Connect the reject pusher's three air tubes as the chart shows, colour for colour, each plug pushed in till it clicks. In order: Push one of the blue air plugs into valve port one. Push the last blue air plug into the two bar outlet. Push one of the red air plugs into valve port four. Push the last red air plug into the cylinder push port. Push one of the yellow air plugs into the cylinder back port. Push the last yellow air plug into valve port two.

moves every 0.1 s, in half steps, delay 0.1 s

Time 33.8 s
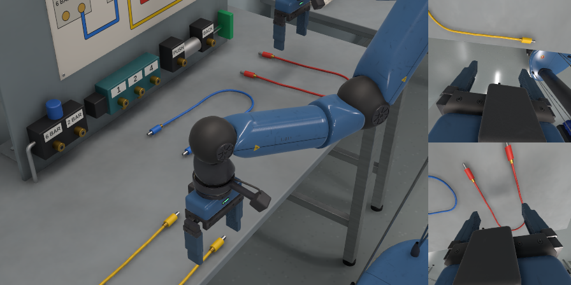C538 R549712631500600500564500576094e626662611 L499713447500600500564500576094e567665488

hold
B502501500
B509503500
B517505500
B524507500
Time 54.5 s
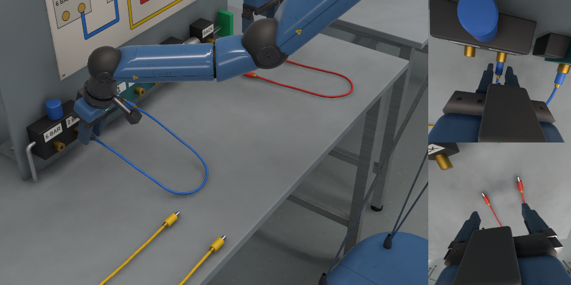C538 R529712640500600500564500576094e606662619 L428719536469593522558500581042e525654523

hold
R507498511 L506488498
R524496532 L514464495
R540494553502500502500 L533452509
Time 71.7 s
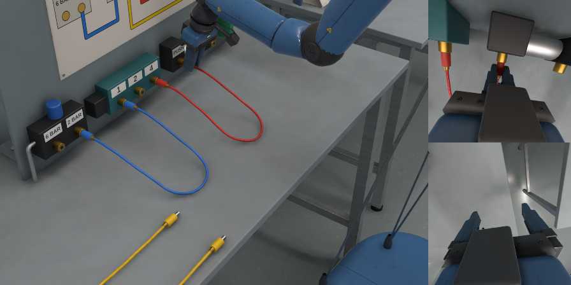C538 R567709690493600506564500577094e627669634 L483720611477596516558500581014e556669551

L481500515
L487500511
L494500506
L500498502
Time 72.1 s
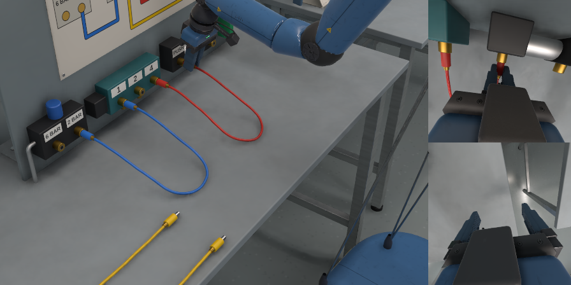C538 R567709691493600506564500577094e627669634 L483720611476596517558500581014e557669550

L504498500502502502500
L506498500
hold
hold
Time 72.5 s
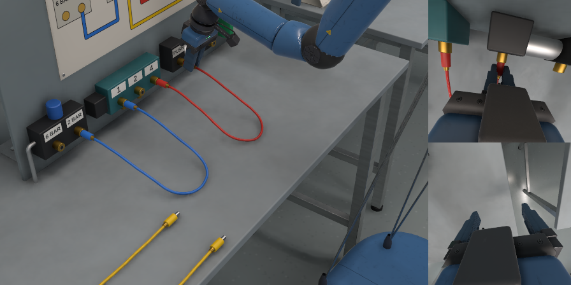C538 R566709691493600506564500577094e627669634 L483720611475595517559500581014e558670549

L504498500500500500527
hold
hold
hold
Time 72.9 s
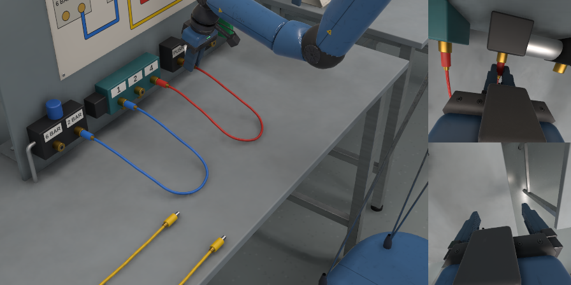C538 R566709691493600506564500577094e627669634 L483720611475595517558501581015e558670549

L506498498
hold
hold
hold
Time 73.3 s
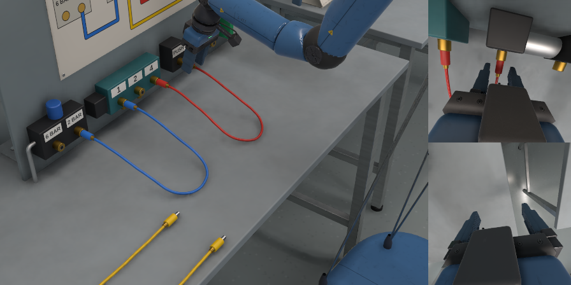C538 R567709691493600506564500577094e627669634 L484719611475595517558500581041e558670549

L502488496500502500500
L509468487500506500500
L515462465500514500500
L515474435500524500500
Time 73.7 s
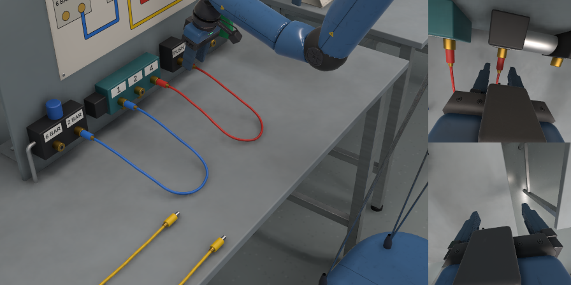C538 R566709691493600506564500577094e627669634 L485714608476595519563500578041e560672546

L513490411500532500500
L510504398500534498500
L508514394500532498500
L506520394498532500500
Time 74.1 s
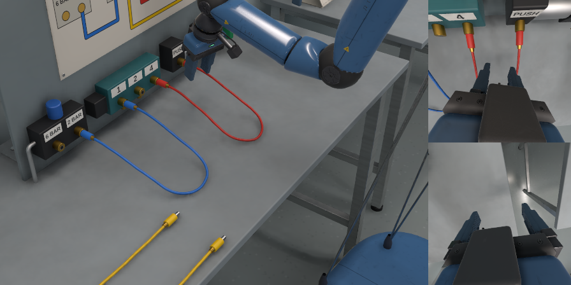C538 R566709691493600506564500577094e627669634 L488715584483595525582500558041e567676535

L506522394498532500500
L506522394498530500500
L504520396498530500500
L504518396498530500500
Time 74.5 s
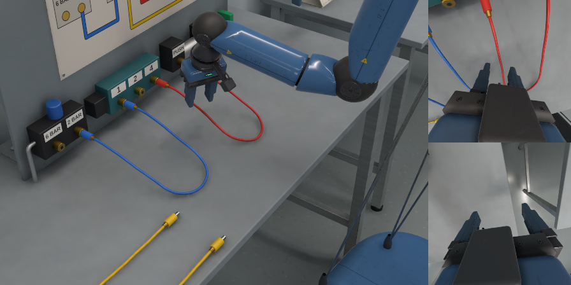C538 R567709691493600506564500577094e627669634 L489719563488595527592500540041e572678527

L506520394498532500500
L504518394500532500500
L505516392498530500500
L505514392498530500500
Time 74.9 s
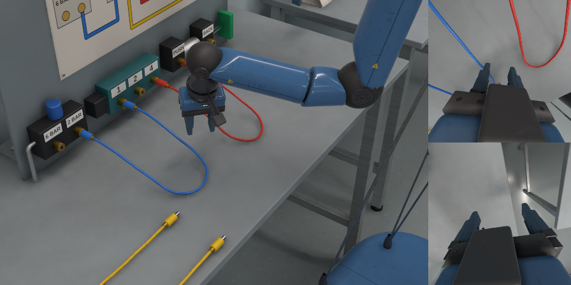C538 R566709691493600506564500577094e627669634 L491723540495595529599500517041e573678523

L505514392498530500500
L505510392498530500500
L507508392498532500500
L505508392498532500500
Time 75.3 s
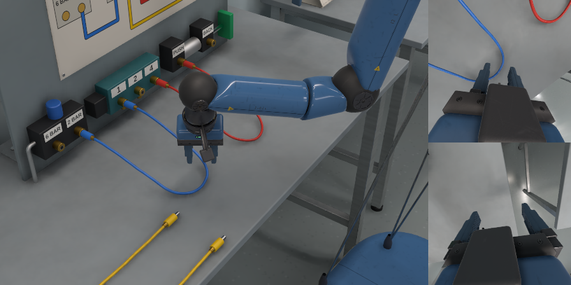C538 R567709691493600506564500577094e627669634 L492725516502595530600500493041e568677518

L505506392498530500500
L505504390498530500500
L507502390498532500500
L507502390498532500500
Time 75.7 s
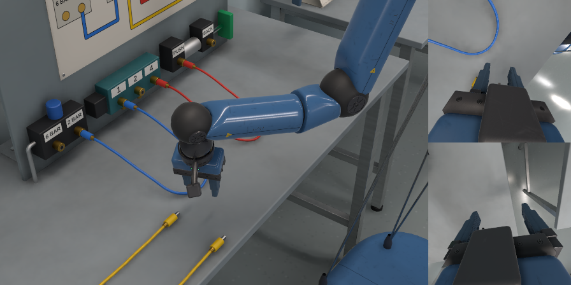C538 R566709691493600506564500577094e627669634 L494727492508595529595500470041e561674510

L509502392498532500500
L508506398498534500500
L509510418498532500500
L506512448498524500500
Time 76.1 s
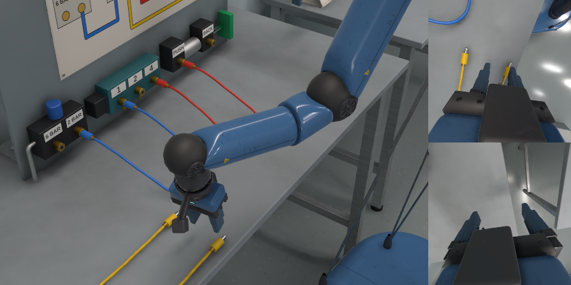C538 R566709691493600506564500577094e627669634 L496728471515595526585501448041e554669500

L504510476498514500500
L501506492
hold
hold
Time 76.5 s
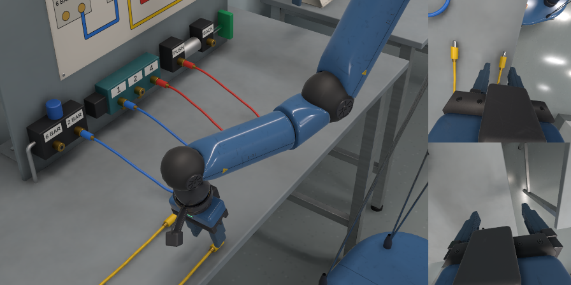C538 R566709691493600506564500577094e627669634 L496730468517595524582500443041e552668498

hold
L508520497498502502489
L514538495496504504500
L512540499
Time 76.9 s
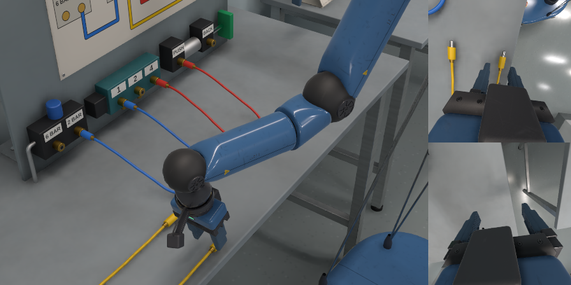C538 R566709691493600506564500577094e627669634 L498735467516596522581500441039e554669499

L508532503498502502500
L504520502
hold
hold
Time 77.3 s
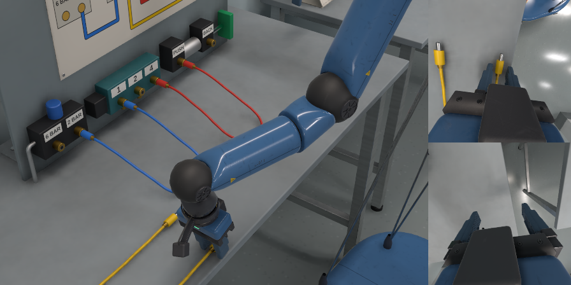C538 R566709691493600506564500577094e627669634 L499739468516596522581500441030e555670500

L500500500500500500469
hold
hold
hold
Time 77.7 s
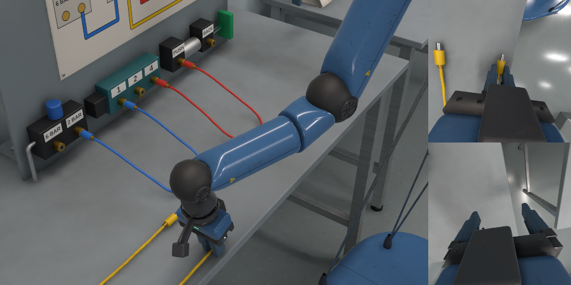C538 R566709691493600506564500577094e627669634 L499739468516596522581500441014e555670499

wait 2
L503478514496494504500
L506458531492488505500
L512454553487480507500
L516458572485474509500
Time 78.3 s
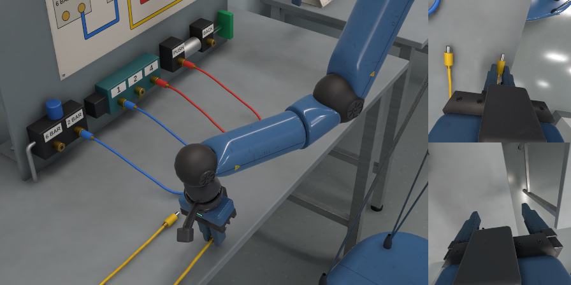C538 R566709691493600506564500577094e627669634 L500732474510598517586500448014e562674506

L522464582483470509500
L524470582483468507500
L528476582485468507500
L529480585486466505500
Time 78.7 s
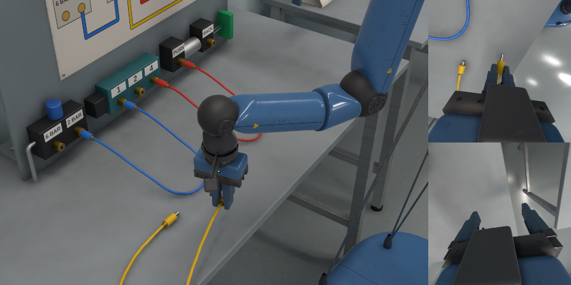C538 R567709691493600506564500577094e627669634 L505725492501600505595500469014e577679518

L535482583488466503500
L541484586488466501500
L547488586490466501500
L551490586492464501500
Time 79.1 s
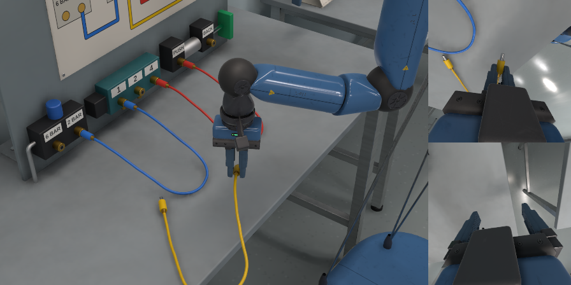C538 R566709691493600506564500577094e627669634 L513722511500600495600500495014e591680523

L555490585496464500500
L559492585498464498500
L566494583498464498500
L568496584500464500500
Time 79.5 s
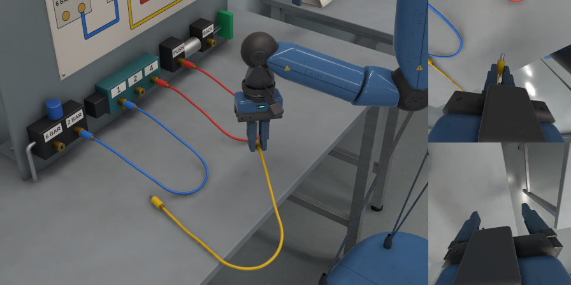C538 R566709691493600506564500577094e627669634 L526720529501600491597501523014e602679520

L572496582504464500500
L574498580506464500500
L574498580508466501500
L574498580508466501500
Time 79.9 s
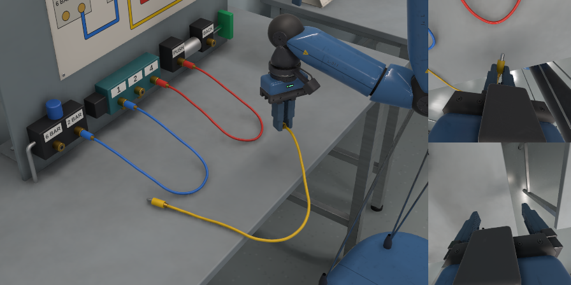C538 R567709691493600506564500577094e627669634 L542719547502600494588502548014e608677512

L574498580510466503500
L572498582512466505500
L567498586513468507500
L559498591515470509500
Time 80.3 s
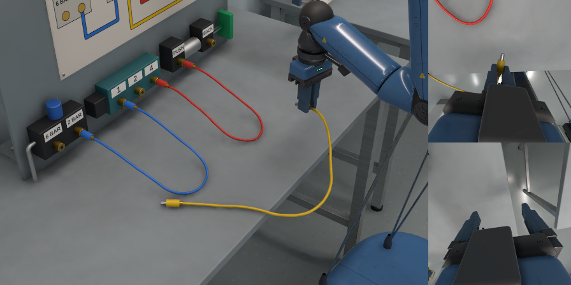C538 R567709691493600506564500577094e627669634 L557718565497600501573502568014e604676501

L542498600515470511500
L520496606515474513500
L488496605515480513500
L460498601513486513500
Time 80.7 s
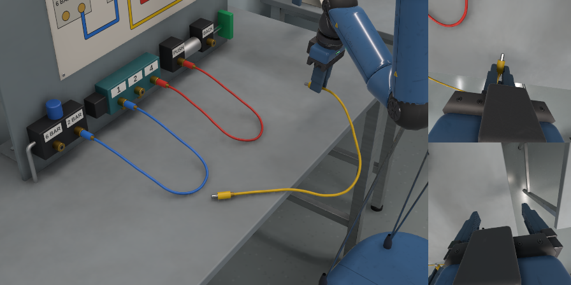C538 R567709691493600506564500577094e627669634 L561718587486599510558501581014e594678508

L438498593509492511500
L427498584507496509500
L420500576505500508500
L416502572504502506500
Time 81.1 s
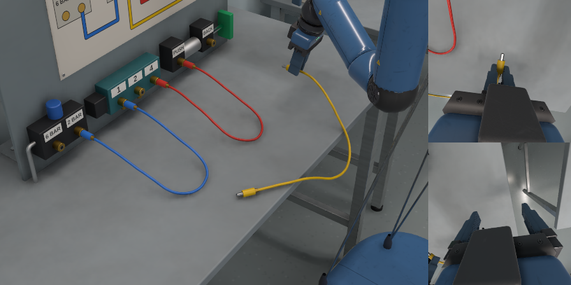C538 R567709691493600506564500577094e627669634 L546718606478597514555500584014e588680525

L414502567504502504500
L415500565504502504500
L413502565502504504500
L413502565502504504500
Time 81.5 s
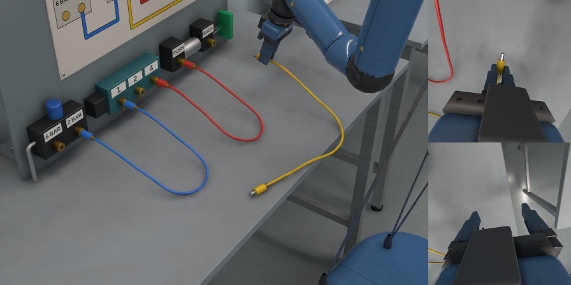C538 R567709691493600506564500577094e627669634 L525719622476596516556500583014e579677542

L413502563502504502500
L419502558
L436500545500504500500
L455500531
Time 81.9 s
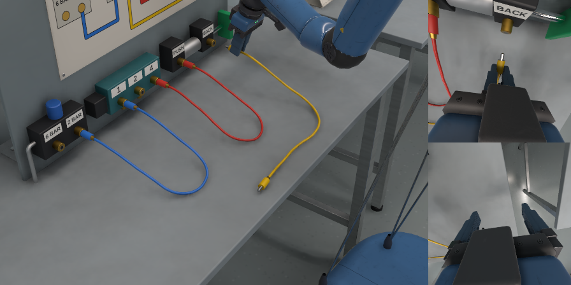C538 R566709691493600506564500577094e627669634 L510719632476596517558500581014e568671556

L477498516
hold
hold
hold
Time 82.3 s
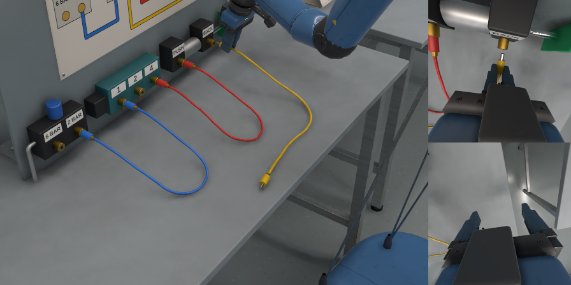C538 R567709691493600506564500577094e627669634 L507719634476596517559500581014e566669558

L490502505
L479504512
L477502514
L481500515502500502500
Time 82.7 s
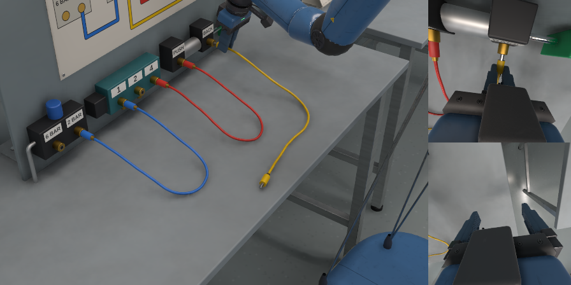C538 R567709691493600506564500577094e627669634 L504720636476596517558500581014e563667560

L483500515
L481498517
L474498520
L472498522
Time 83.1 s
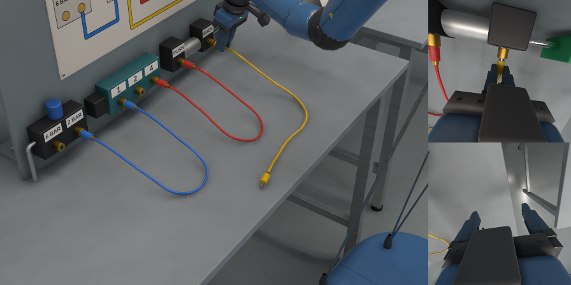C538 R567709690493600506564500577094e627669634 L503720637477596516559501581015e561666563

L474498520
hold
L487498511
L494498506
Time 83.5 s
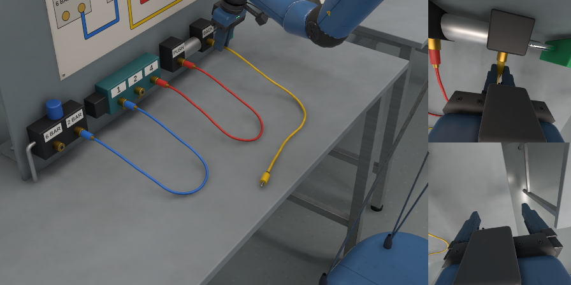C538 R567709690493600506564500577094e627669634 L502720637477596516559500581014e561665563

L500498502
L504498498
L506498498502500502500
hold
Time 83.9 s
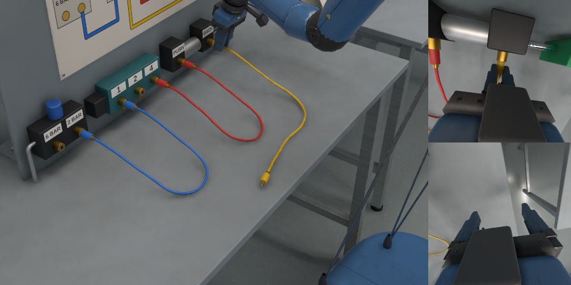C538 R566709691493600506564500577094e627669634 L502720637476595517558500581014e562667561

hold
L504498498500500500528
hold
hold
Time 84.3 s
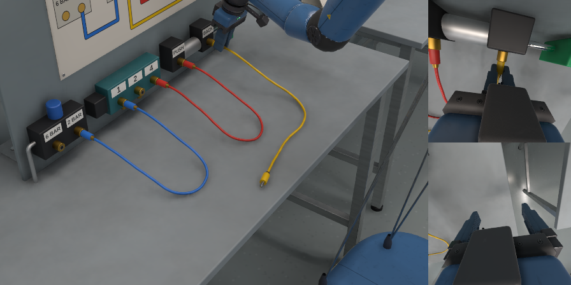C538 R566709691493600506564500577094e627669634 L502720637475595517558500581016e562667561

hold
hold
hold
L504488496500498500500
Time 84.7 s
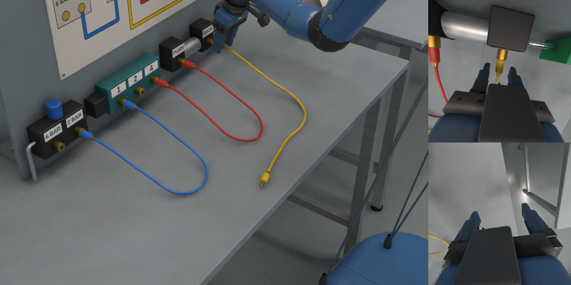C538 R567709691493600506564500577094e627669634 L503719637475595517558500581042e563667561

L509468489500494500500
L514460473500486500500
L518468453502474500500
L519482437502468502500
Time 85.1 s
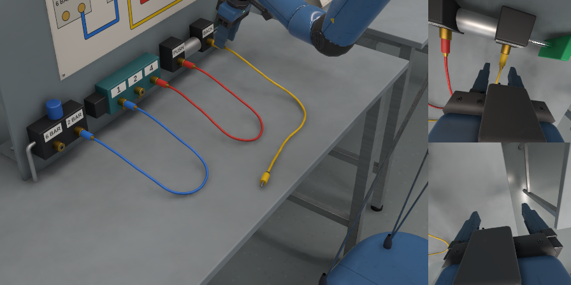C538 R566709691493600506564500577094e627669634 L506712630473595515546500589042e566670557

L516496427500464502500
L514506423500464502500
L512510421500464502500
L512512421500464502500
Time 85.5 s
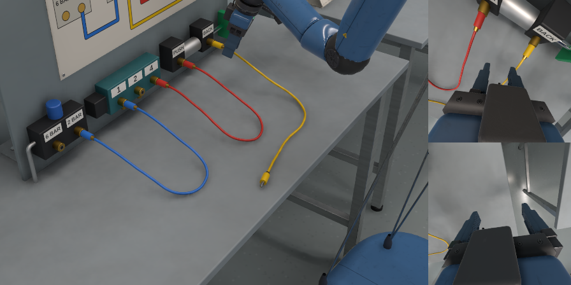C538 R567709691493600506564500577094e627669634 L509713615469595508524500597042e572675546

L512514421500464502500
L514514421500464502500
L515514419500464502500
L515516419498464502500
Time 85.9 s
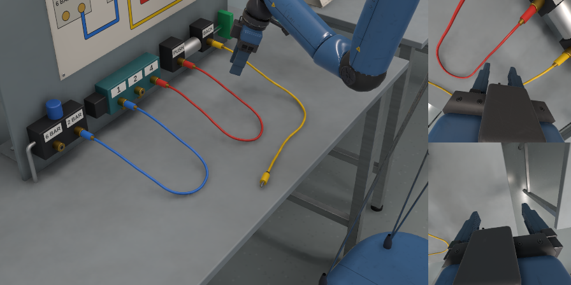C538 R566709691493600506564500577094e627669634 L512716597466594499496499600042e579678535

L514516421498464502500
L512514421498464502500
L514514421498464502500
L514512421500464504500
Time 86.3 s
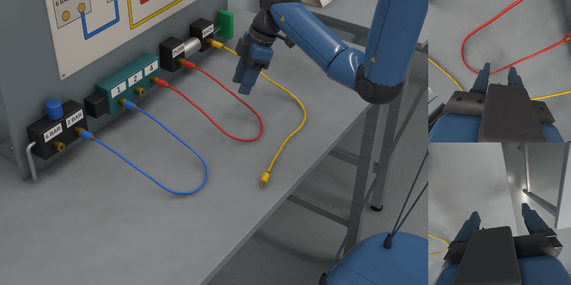C538 R566709691493600506564500577094e627669634 L515720580467594489469500595042e586679526

L515512419500464504500
L516512419498464502500
L516510421498464502500
L516510421498464502500
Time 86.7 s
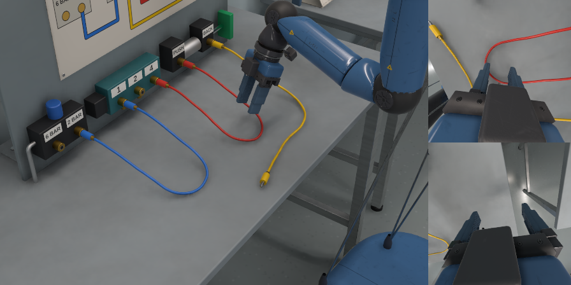C538 R567709691493600506564500577094e627669634 L519722562469593480444499583042e593679518

L516510421498464502500
L516508421496466502500
L518508421496466502500
L518508423498464502500
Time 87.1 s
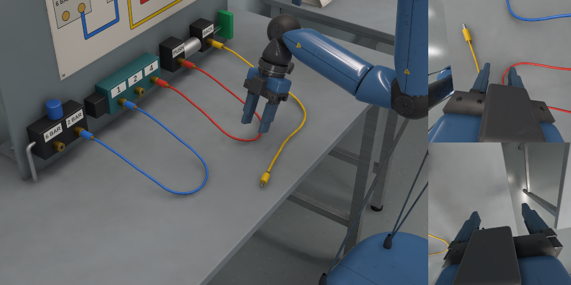C538 R566709691493600506564500577094e627669634 L523724544475592470424500565042e601678514

L516508425498464502500
L516512427498464502500
L515514433498466502500
L512516447498470500500
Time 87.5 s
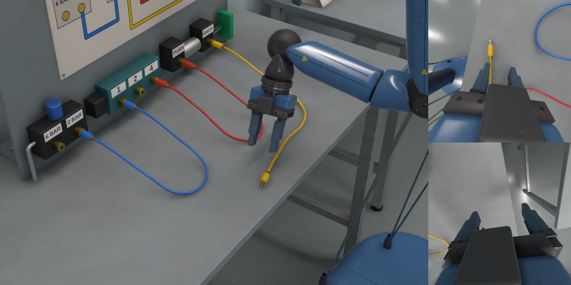C538 R567709691493600506564500577094e627669634 L527727529483592464409499542042e608677513

L507516464498478500500
L503512482498488500500
hold
L500500498
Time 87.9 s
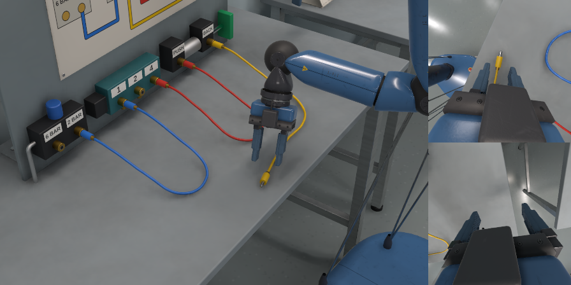C538 R566709691493600506564500577094e627669634 L528729524487591461405500532042e608677514

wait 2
L498520494
L499540488500502500500
L499542488
L499532490
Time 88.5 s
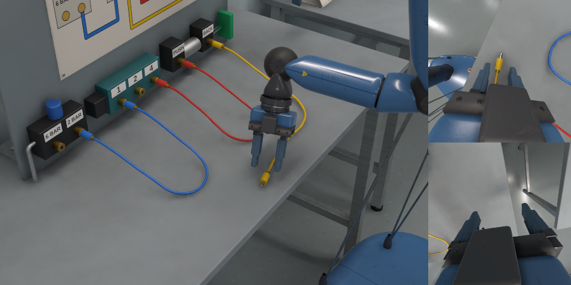C538 R567709691493600506564500577094e627669634 L527735522487591461406500533042e609677515

L498518494
hold
hold
L500500502500500500460
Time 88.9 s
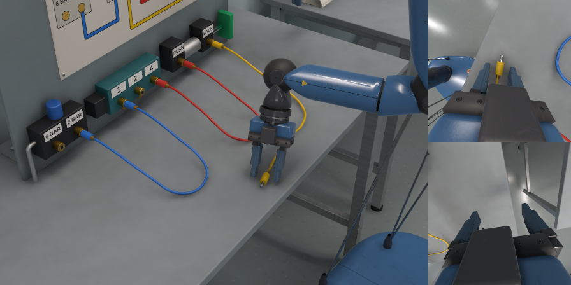C538 R567709691493600506564500577094e627669634 L527738521487591461406500533042e609677515

L500500500500500500460
L500500500500500500460
hold
L500500500500500500473
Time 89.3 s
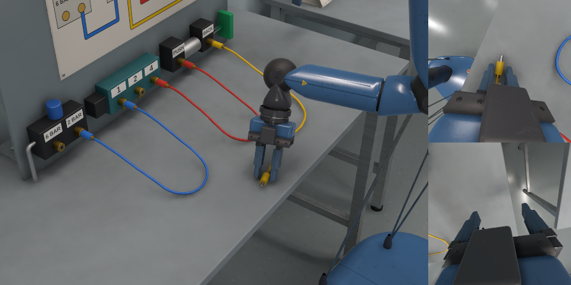C538 R567709691493600506564500577094e627669634 L527738521486591461406500533015e609677515

hold
hold
hold
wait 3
L494484504500508500500
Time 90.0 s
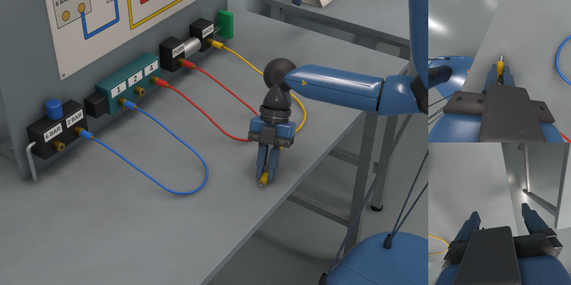C538 R567709691493600506564500577094e627669634 L527738521487591461406500533014e609677515

L485468511500516500500
L474466520500524500500
L464472529500532500500
L455478535500536500500
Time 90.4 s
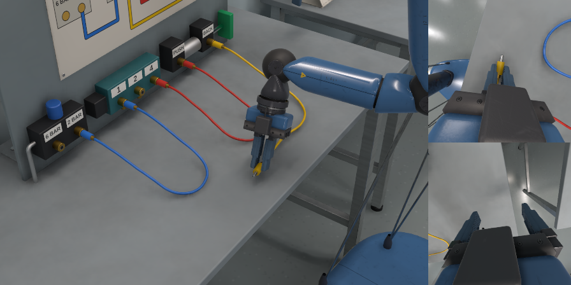C538 R567709691493600506564500577094e627669634 L520731526479591465415500552014e607677515

L453482536500538500500
L453486536500538500500
L451488538500538500500
L453488538500538500500
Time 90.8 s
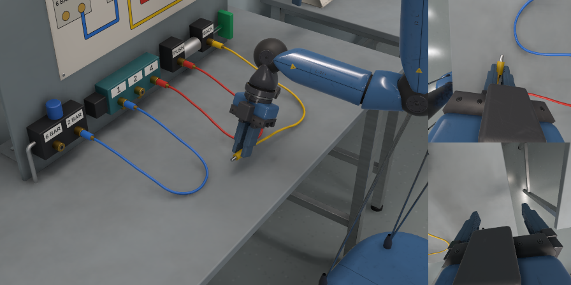C538 R566709691493600506564500577094e627669634 L511729533471591471431501572014e601679517

L453488538500538502500
L453490538502538502500
L453490538502538500500
L453488538500538500500
